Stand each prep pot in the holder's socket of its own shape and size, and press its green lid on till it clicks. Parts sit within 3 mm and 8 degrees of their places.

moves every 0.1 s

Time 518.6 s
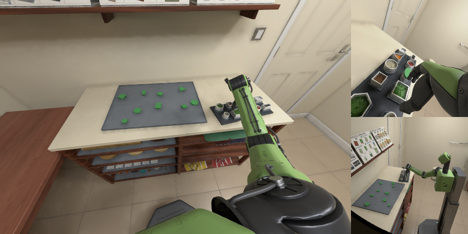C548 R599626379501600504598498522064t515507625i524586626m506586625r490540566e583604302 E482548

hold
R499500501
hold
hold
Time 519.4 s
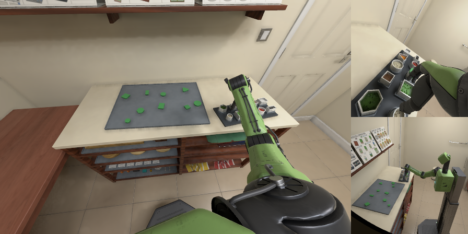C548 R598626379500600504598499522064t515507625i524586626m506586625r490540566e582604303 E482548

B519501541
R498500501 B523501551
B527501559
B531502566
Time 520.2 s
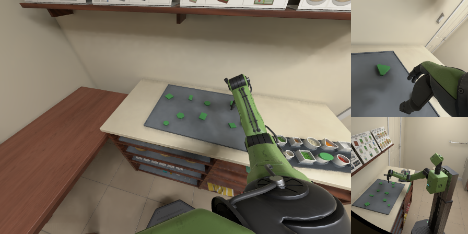C548 R598626379499600504598500522064t515507625i524586626m506586625r490540566e585604298 E482548

B538503585
B537503582
B536503581
B535503577
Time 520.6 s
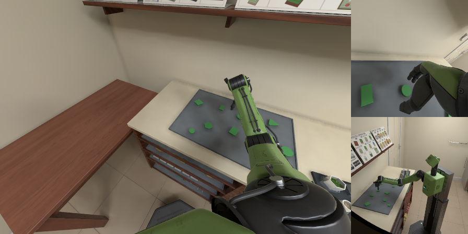C548 R598626379499600504598500522064t515507625i524586626m506586625r490540566e582604302 E482548

B532502570
B529502564
B525502556
R500499499 B522502548
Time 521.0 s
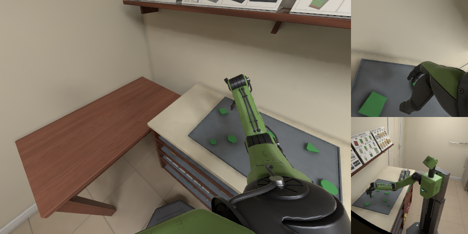C548 R598626379500600504598500522064t515507625i524586626m506586625r490540566e582604302 E482548

B517501537
B512501527
R501500499 B507501517
R502499498
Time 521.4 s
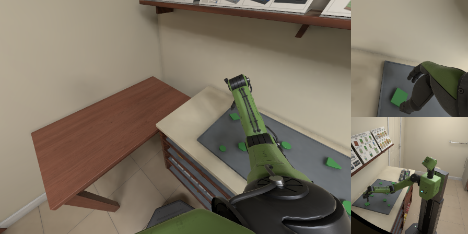C548 R598626379500600504598499522064t515507625i524586626m506586625r490540566e583604302 E482548

hold
hold
hold
hold
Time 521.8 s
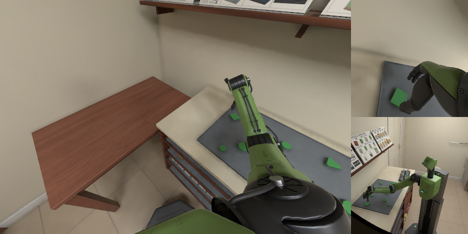C548 R598626379500600504598499522064t515507625i524586626m506586625r490540566e582604302 E482548

hold
hold
hold
R501515499t500498500i500503500m500502500 B500500500
R503529497499500500500
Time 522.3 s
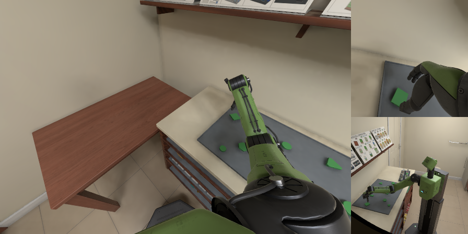C548 R598626379500600504598499522064t515507625i524586626m506586625r490540566e582604302 E482548

R503536496
R503531498
R502520498
R500507499500500500500
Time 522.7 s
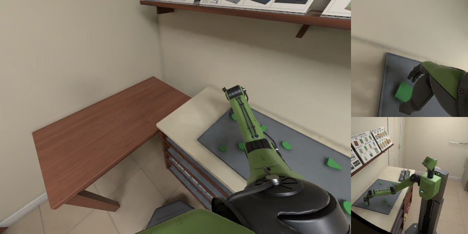C548 R600639378500600503598499522068t515506625i524588626m506588625r490540566e582608298 E482548

hold
hold
R500506501t500504500i500497500m500496500
R500512501500500501500i500496500m500495500
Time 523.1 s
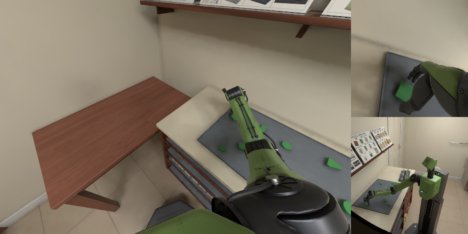C548 R600641378500600503598500522067t515506625i524588626m506587625r490540566e582609298 E482548

R500512500t500504500m500495500
R500506500t500504500i500496500m500495500
Rt500504500i500496500m500495500
Rt500504500i500496500m500495500
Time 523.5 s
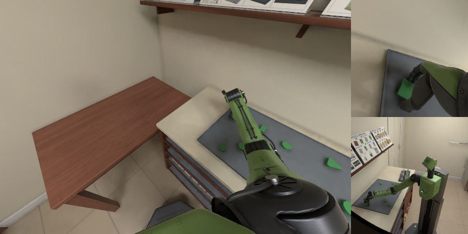C548 R600644378499600502598500522055t515511625i524583626m506580626r490540566e581609298 E482548

Rt500504500i500496500m500495500
Rt500504500i500495500m500495500
Rt500504500i500495500m500495500
Rt500499500i500494500m500500499
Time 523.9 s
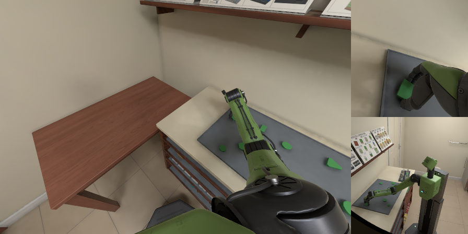C548 R600644378499600502598500522048t515514625i524577626m506576626r490540566e581609298 E482548

Ri500494500
R500498500t500507499i500497499m500496499
R500487500t501522496i499493498m500489498r500500498
R499474500500500499500t503534492i499487497m500484496r500500497
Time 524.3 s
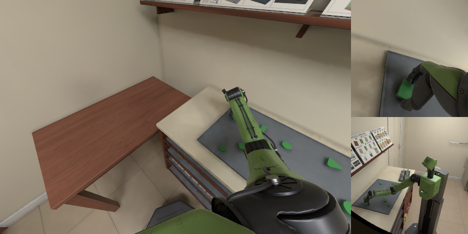C548 R600641378500600503598500522045t515515624i524575625m506575625r490540565e581609298 E482548

R493463502499495498500t503535491i498484497m500484495r500500497
R485460505499489498500i498483496m499482494r500500497
R477468508499485499500r500500497
R470481511500483500500r500500497
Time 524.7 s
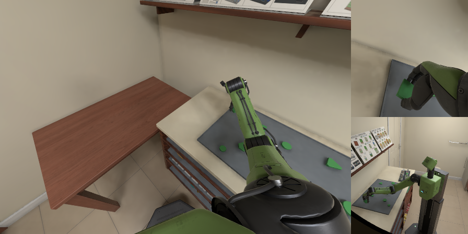C548 R593627380501600502593498537044t515515624i523574625m506574625r490540561e581606301 E482548

R466492513500482501500r500500497
R465498514500482501500
R465500514500483501500r500501497
R467500513500484501500
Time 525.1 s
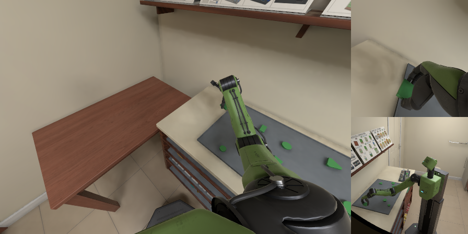C548 R579626386499600502581500559044t515515624i523574625m505574625r490541558e575608303 E482548

R479499508500490501500
Rr500501499
hold
hold
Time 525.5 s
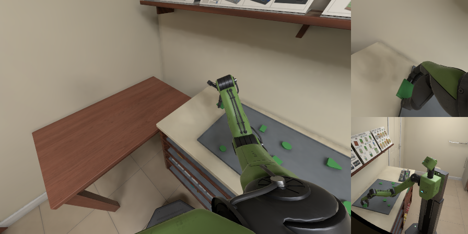C548 R576626387499600502577500564044t515515624i523574625m505574625r490542556e572609305 E482548

Rr500502499 B500500498
B500500493
B500500485
B500500476
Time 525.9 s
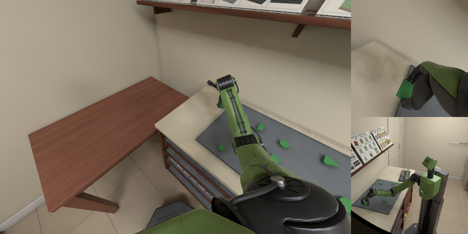C548 R576626387499600502577500563044t515515624i523574625m505574625r490544555e571609305 E482548

R501500499 B500500468
B500500460
B500500453
R501500500 B500500447
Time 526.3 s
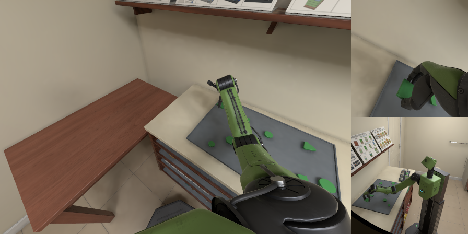C548 R576626387499600502577500563044t515515624i523574625m505574625r490544555e572609304 E482548

B500500441
B500500434
B500500429
B500500424
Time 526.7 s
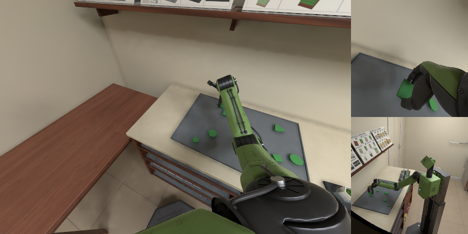C548 R576626387499600502577500563044t515515624i523574625m505574625r490544555e570609306 E482548

R501499499500500500500 B501500421
B501500416
B500500415
B500500412
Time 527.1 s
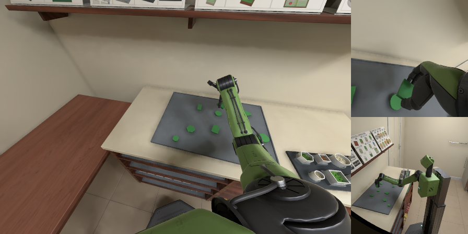C548 R576626387499600501577500563044t515515624i523574625m505574625r490544555e570609306 E482548

B500500412
Rt501534491 B500500411
B500500411
B501500413
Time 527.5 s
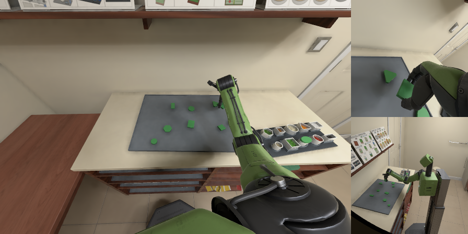C548 R576626387499600501577500563044t514515624i523574625m505574625r490544555e572609304 E482548

R500500499 B501500416
B500500419
B500500422
B500500426
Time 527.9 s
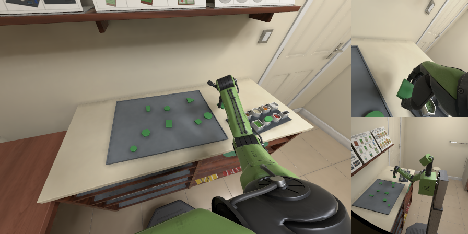C548 R576626387499600502577500563044t514515624i523574625m505574625r490544555e570609306 E482548

B500500432
B500500437
R499499500 B500500444
B500500451
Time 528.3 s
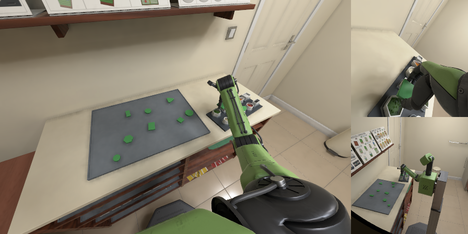C548 R576626387499600502577500563044t514515624i523574625m505574625r490544555e570609306 E482548

B500500458
Rt504534491i499484497 B501500465
R499500500 B501500473
B500500481
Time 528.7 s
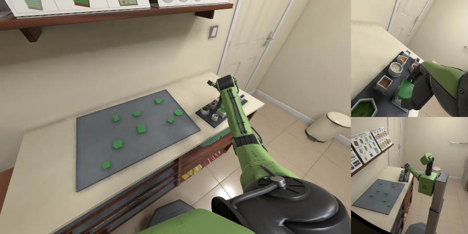C548 R576626387499600502577500563044t515515624i523574625m506574625r490544555e572609305 E482548

B500500489
R499499500
hold
hold
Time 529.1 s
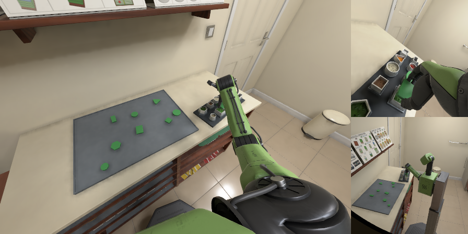C548 R576626387498600502577500563044t515515624i524574626m506574625r490544555e572609305 E482548

hold
R500500499
hold
hold
hold
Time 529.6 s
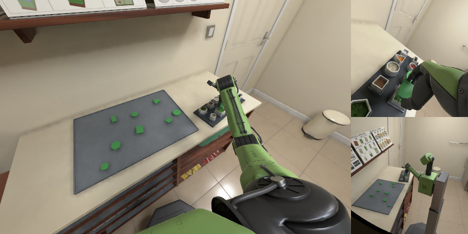C548 R576626387498600502577500563044t515515624i524574626m506574625r490544555e572609305 E482548

R502509499500499499500
R503518499500498498500
R502520499500498499500
R501514500
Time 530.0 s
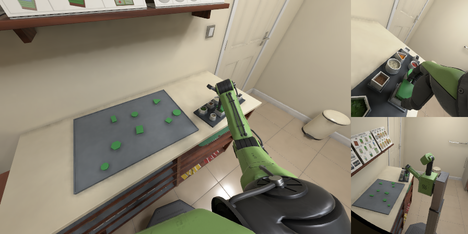C548 R576631387500600501576499565044t515515624i524574626m506574625r490544555e572611302 E482548

R500511500
R499510500
R499512500
R499514500
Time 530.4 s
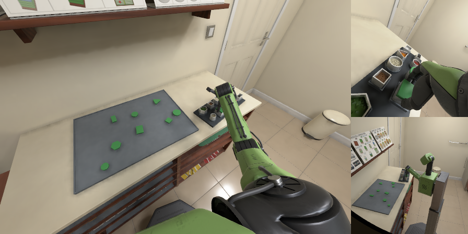C548 R577635387499600502576499565044t515515624i523574626m505574625r490544555e572612301 E482548

R500514500500500500500
R500511500
R500502500
R500494500
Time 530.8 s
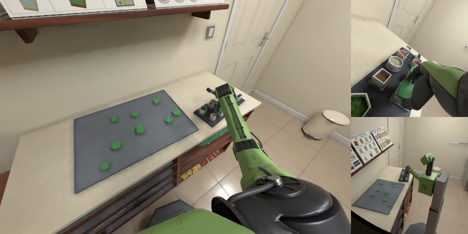C548 R577635388499600503576499565044t515515624i523574626m505574625r490544555e573612302 E482548

R500493500
R499493500
hold
hold
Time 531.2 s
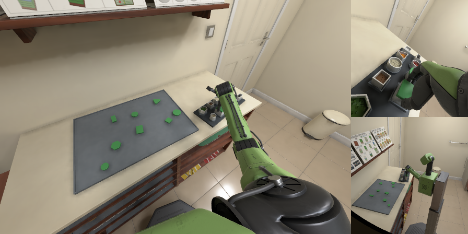C548 R576633387500600502576499565044t515515624i523574626m505574625r490544555e573612302 E482548

R500504500t502526494i499487497m500487496
R500507500t501509499i500496499m500495499
Rt500499500i500501500m500501500
R499498500t500498500i500502500m500502500
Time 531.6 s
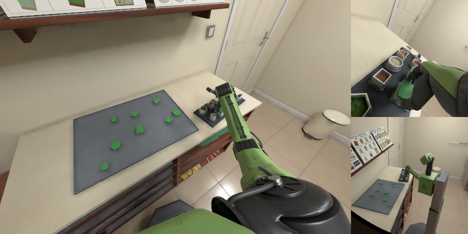C548 R576635387500600502576499565046t515514624i524575625m506575625r490544555e572612301 E482548

R499489499t500497500i500503500m500503500
R499479498500501500500t500497500i500504500m500504500
R496476488502506501500t500496500i500507500m500507500r500498504
R492482478505511503500t500498500i500505500m500505500r500499505
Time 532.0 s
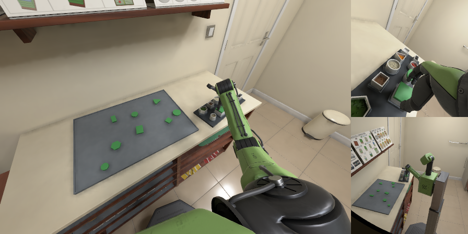C548 R576629386500600502577499564053t515511624i524579626m506579625r490544555e573611302 E482548

R490491471506513504500t500500499r500499505
R490497471505512504500t500501500r500499505
R493500481503508503500t500501500r500499505
Rm501500500r500499504
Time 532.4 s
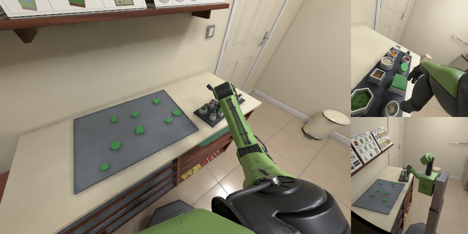C548 R572626375496599511587498550058t515510624i524583626m506583625r490541563e576614297 E482548

R499501499r500499503
hold
hold
B498500507
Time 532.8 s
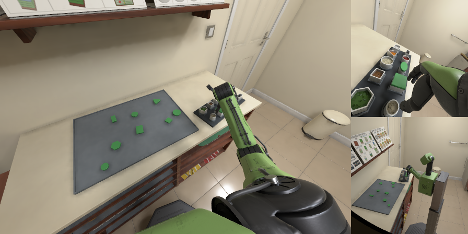C548 R572626375495599511587499549058t515510624i524583626m507583625r490540566e576614296 E482548

B495500520
B491500536
R499499500 B487499550
R498499500 B484499562
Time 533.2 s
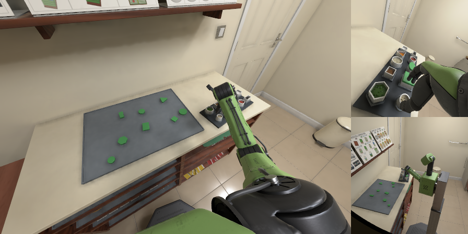C548 R571626375495599511587499549057t515510624i524583626m507583625r490540566e576614296 E482548

R499499500500499500500 B482499570
B481499575
R500500500 B481499578
B481498579
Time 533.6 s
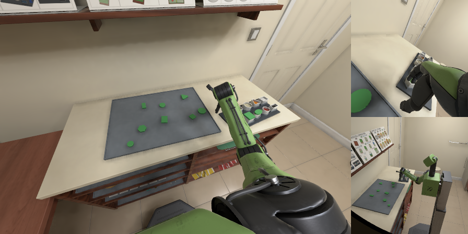C548 R571626375495599511587499550057t515510624i524583626m507583625r490540566e574614298 E482548

B481499574
B483499567
B485499557
B489499545
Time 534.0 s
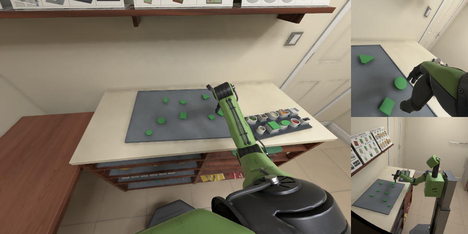C548 R571626375495599511587499550057t515510624i524583626m507583625r490540566e576614297 E482548

R500500500 B492499530
R501500500 B496500515
R501500500500501500500
R501500500
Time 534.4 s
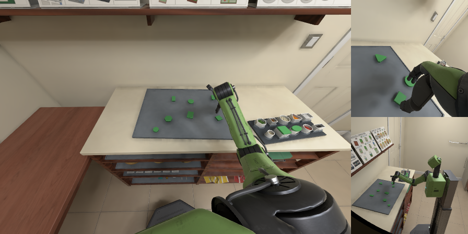C548 R572626375495599511587498550057t515510624i524583626m507583625r490540566e576614296 E482548

hold
hold
R500514500t500501500i500499500m500499500
R501529499500499501500
